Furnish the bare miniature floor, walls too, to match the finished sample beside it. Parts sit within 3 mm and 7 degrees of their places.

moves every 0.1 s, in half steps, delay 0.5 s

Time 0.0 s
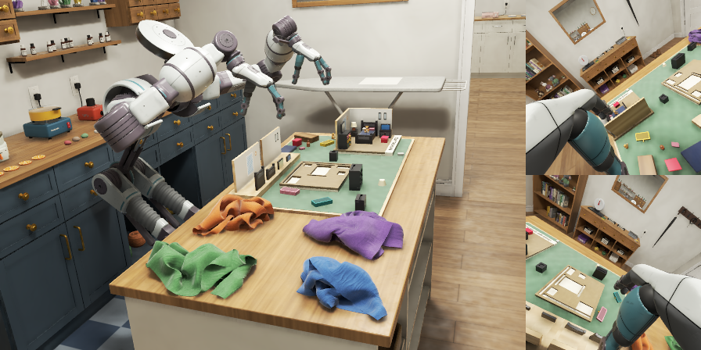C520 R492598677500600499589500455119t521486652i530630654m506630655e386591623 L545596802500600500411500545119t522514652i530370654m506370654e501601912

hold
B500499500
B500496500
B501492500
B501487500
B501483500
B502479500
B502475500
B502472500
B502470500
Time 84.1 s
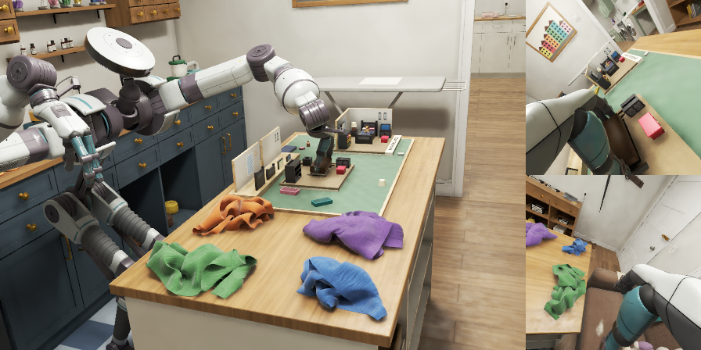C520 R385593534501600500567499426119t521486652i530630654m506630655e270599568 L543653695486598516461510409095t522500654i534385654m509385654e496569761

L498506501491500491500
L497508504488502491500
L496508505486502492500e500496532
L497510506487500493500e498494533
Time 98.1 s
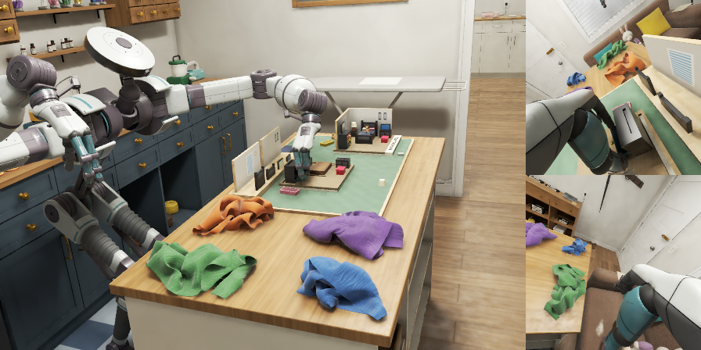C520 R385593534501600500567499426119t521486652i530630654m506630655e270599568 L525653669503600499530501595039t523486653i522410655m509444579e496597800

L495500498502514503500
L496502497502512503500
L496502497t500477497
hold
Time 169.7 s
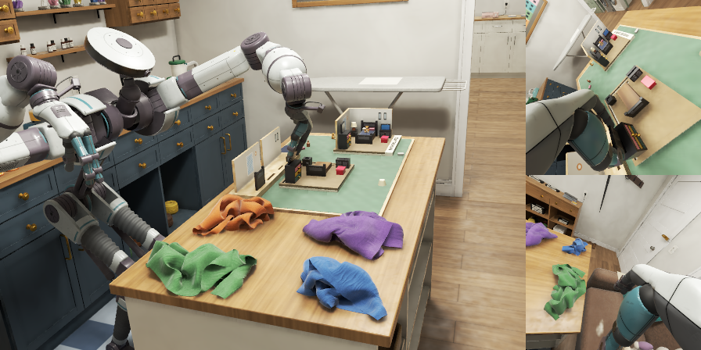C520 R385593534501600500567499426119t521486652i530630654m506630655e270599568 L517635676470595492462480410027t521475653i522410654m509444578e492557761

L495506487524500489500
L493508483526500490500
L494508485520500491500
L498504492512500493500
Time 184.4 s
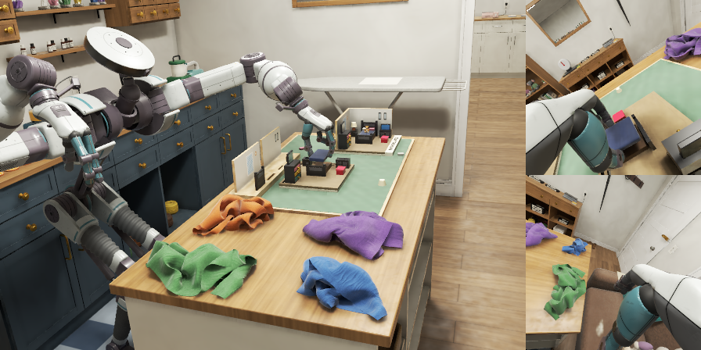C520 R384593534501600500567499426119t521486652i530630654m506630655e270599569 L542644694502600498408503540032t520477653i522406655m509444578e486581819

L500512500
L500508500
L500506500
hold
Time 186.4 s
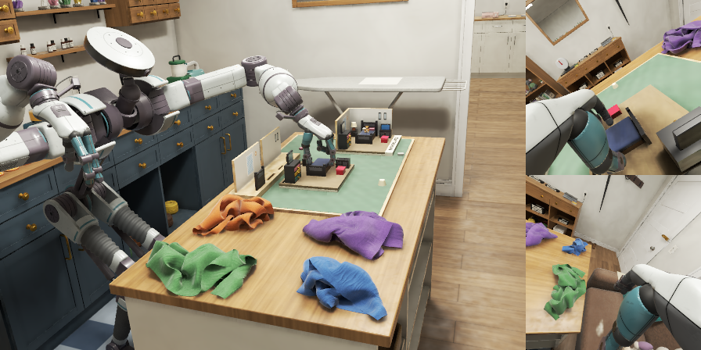C520 R385593534501600500567499426119t521486652i530630654m506630655e270599569 L542651694502600498409503541044t521486653i522398655m509445583e487585819

L500498500m500500502
Le498492501
L498488501
L497472504500496500500
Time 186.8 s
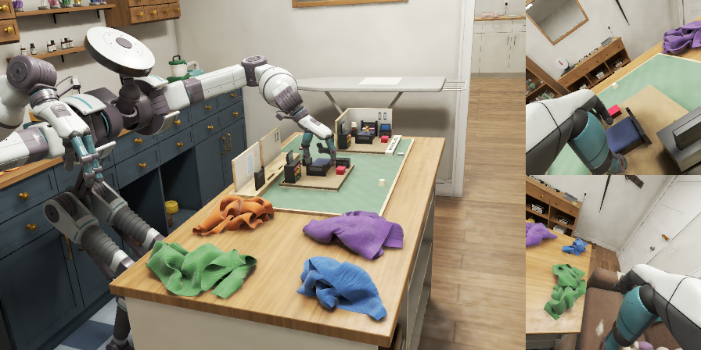C520 R385593534501600500567499426119t521486652i530630654m506630655e270599569 L542651694502600498409503541045t521487653i522398655m509445590e487585819

L487460514500482500500
L470468533500462500500
L459480546500442500500e495482503
L454490553501428502500e500476488
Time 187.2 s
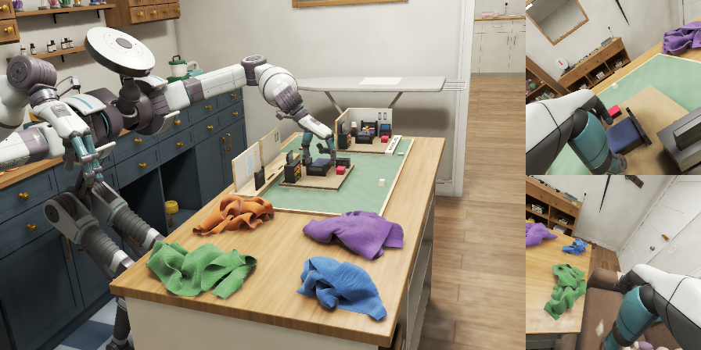C520 R385593534501600500567499426119t521486652i530630654m506630655e270599568 L542651694502600498409503541045t521487653i522398655m509446593e487584819

L454498553501420502500e507476476
L456502552504416503500e514484467
L456502549504416503500e517488461
L456502549504416503500e518492458
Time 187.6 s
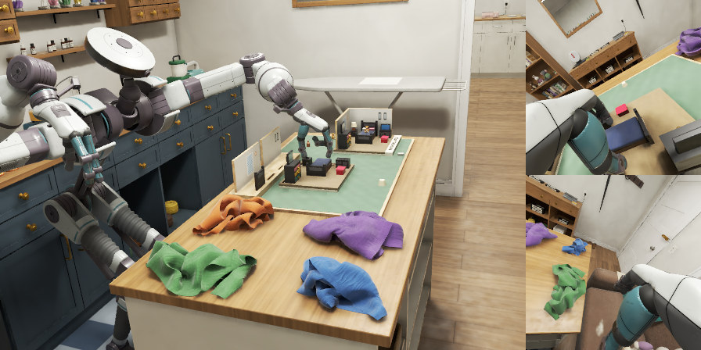C520 R385593534501600500567499426119t521486652i530630654m506630655e270599568 L538644699502600497403503523045t521487653i522398655m509446593e486582820

L456500552504416503500e515494464
L454502553504420503500e509484470
L455504550504430503500e501472481
L461504545504444503500e498478492
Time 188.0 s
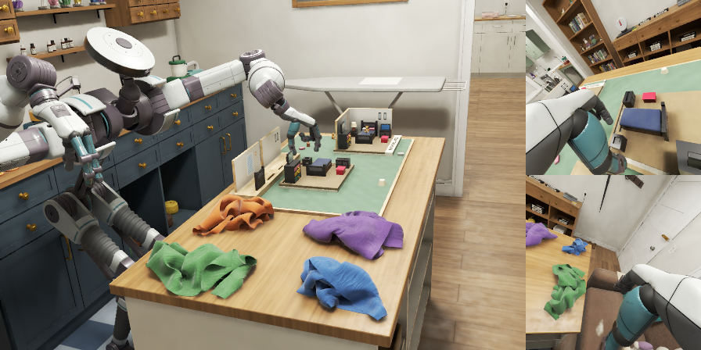C520 R384593534501600500567499426119t521486652i530630654m506630655e270599568 L528644710502600498406501466045t521487653i522398655m509446593e486578818

L471508534504462503500e496478493
L484512520504480503500e497482495
L494508506503492501500e500486491
Le502496495
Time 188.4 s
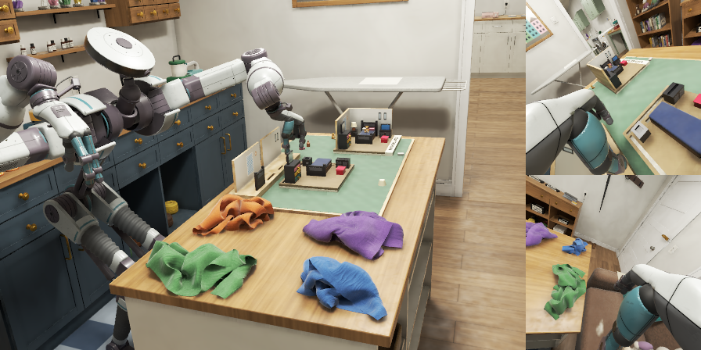C520 R385593534501600500567499426119t521486652i530630654m506630655e270599568 L519644721503600498441500420045t521487653i522398655m509446593e488576812

L500502500
hold
hold
hold
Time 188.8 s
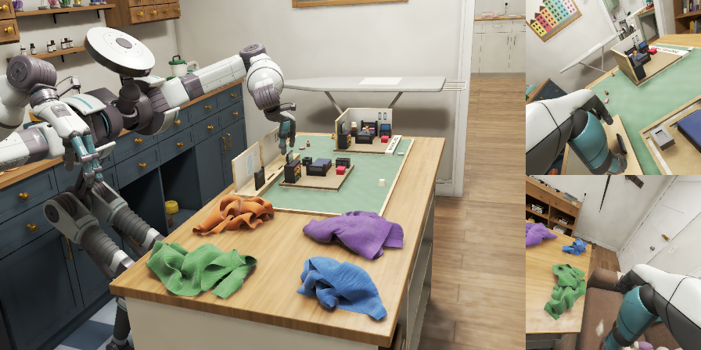C520 R385593534501600500567499426119t521486652i530630654m506630655e270599568 L514646727502600500462501408045t521487653i522398655m509446593e487571812

hold
L500524500501500502500t500496500i500503500
L500546500t500495500i500505500e507512492
L500542500t500495500i500505500e507514492
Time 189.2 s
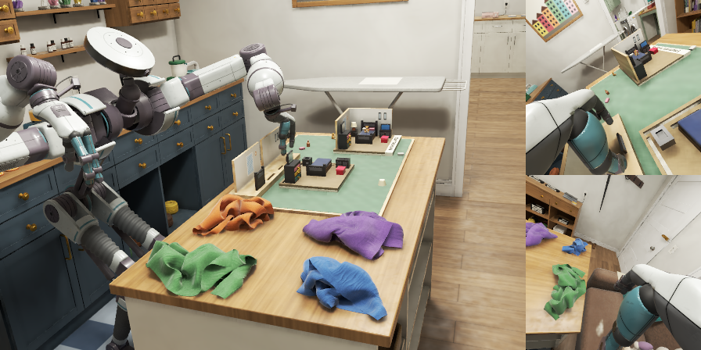C520 R385593534501600500567499426119t521486652i530630654m506630655e270599568 L514646727502600501462501408045t521487653i522398655m509446593e487571811

L500522500t500496500i500505500e503510498
L500508500t500499500i500502500e502506499
L500504500t500495500i500506500m500500498
L500502500t500499500i500501500m500500501
Lt500497500i500503500m499500500
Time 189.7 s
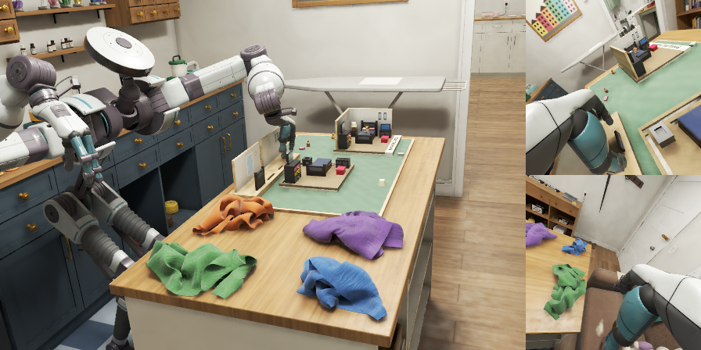C520 R384593534501600500567499426119t521486652i530630654m506630655e270599568 L514651727501600501462502408041t521484653i522400655m509446593e488573810

Lt501500500i500498500m500500501
hold
Lt500499500i500502500
Lt499495500i500505500
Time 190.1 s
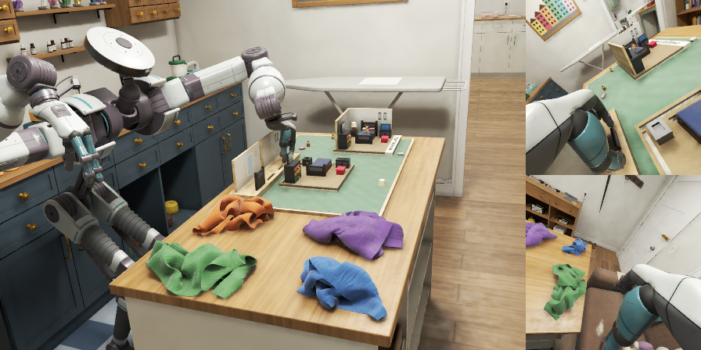C520 R384593534501600500567499426119t521486652i530630654m506630655e270599568 L514654727501600501462502408035t521481653i522405655m509446592e489574810

hold
Lt500495500i500505500
Lt500496500i500505500
Lt500496500i500505500
Lt500496500i500501500
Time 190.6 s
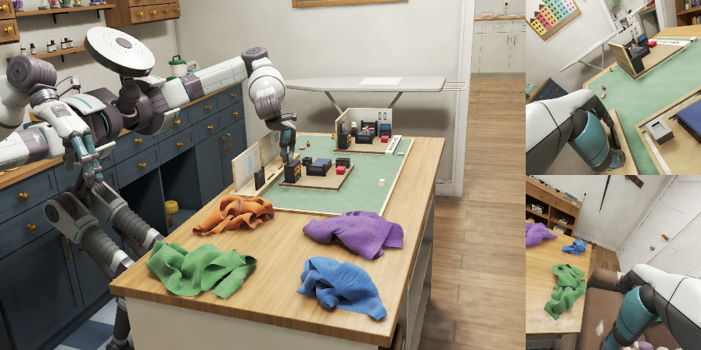C520 R385593534501600500567499426119t521486652i530630654m506630655e270599568 L514654727501600501462502408032t522478653i522407655m509446593e489574810

Lt500498499i500503499
Lt501493498i501509498m500500497
Lt501488497i502514497m500501496
L500496500t501486497i502514497
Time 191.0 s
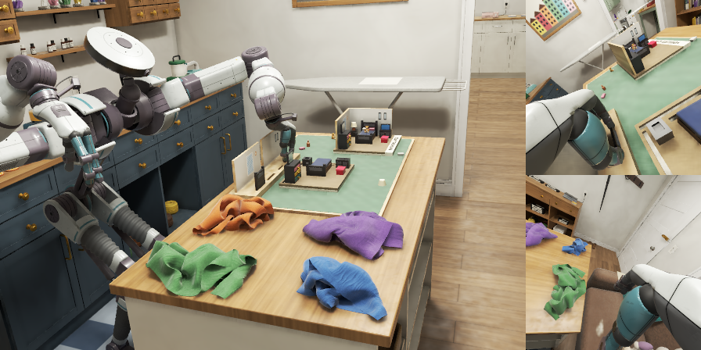C520 R385593534501600500567499426119t521486652i530630654m506630655e270599568 L514654727501600501462502408024t521473653i522412655m509446593e489574810

L500480500i502514497m500500496
L502460499m500500496
L511448491501508502500m500500496e494474497
L526446481505520504500m500500496e496468489
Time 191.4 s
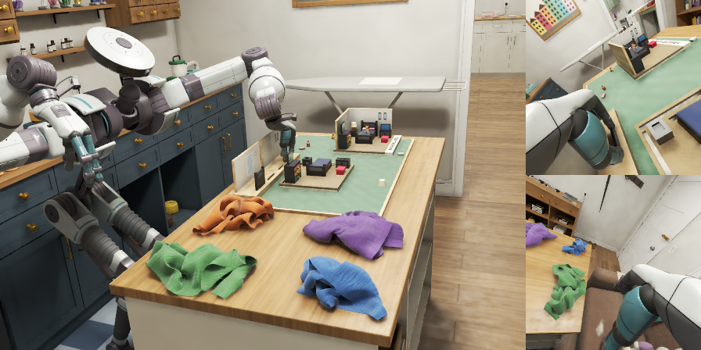C520 R385593534501600500567499426119t521486652i530630654m506630655e270599568 L514654727501600501462502408022t521471653i522413654m509446591e489574810

L546454468510540506500e502472474
L561468457516556507500m500500496e506478469
L567482451517566506500e505476468
L567490451518570504500m500499497e503480473
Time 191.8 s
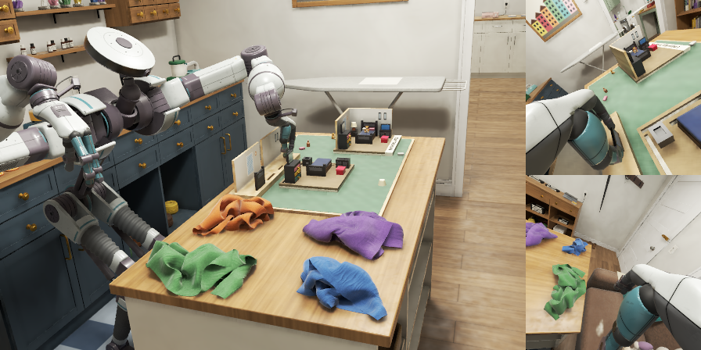C520 R385593534501600500567499426119t521486652i530630654m506630655e270599568 L515649727501600501461501408020t521471653i522414654m509446586e488573811

L563494453519574501500e502488483
L560498455520574498500e501492493
L558500456518574495500m500499499e503514505
L558500456517572493500e505532518
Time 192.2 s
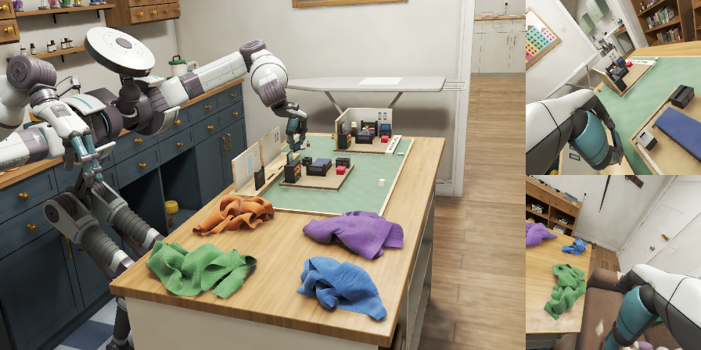C520 R385593534501600499567499426119t521486652i530630654m506630655e270599568 L524640720498599510434506425020t521471653i522414654m509446582e488567806

L559502458515570490500e507552526
L557500459514568488500
L555502463509560488500
L550500466508550489500
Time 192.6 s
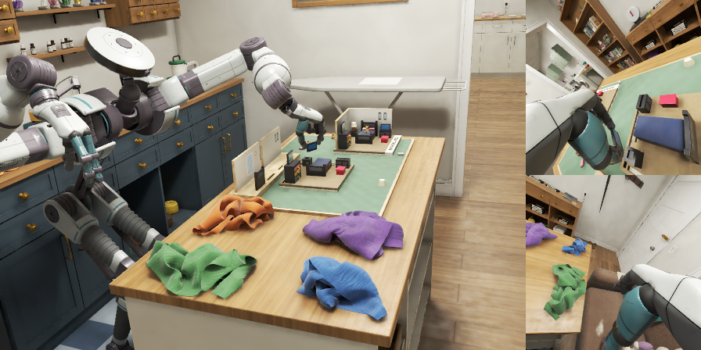C520 R385593534501600499567499426119t521486652i530630654m506630655e270599568 L538638711505597525406513470021t521471653i522414654m509445580e489564801

L543506469504540491500
L537510475502530492500
L524512485500518496500e500508504
L510512492499510498500e499502503
